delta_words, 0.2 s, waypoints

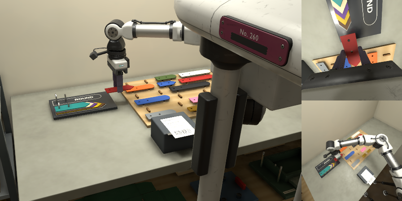R -122 542 1179, 1 100 -1, -37 1 93, 39. Base. Camera 620, 0 45 89, 100 -1 0

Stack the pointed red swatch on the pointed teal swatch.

R left 52 near 22 tipaway 0 close 10 B500500500
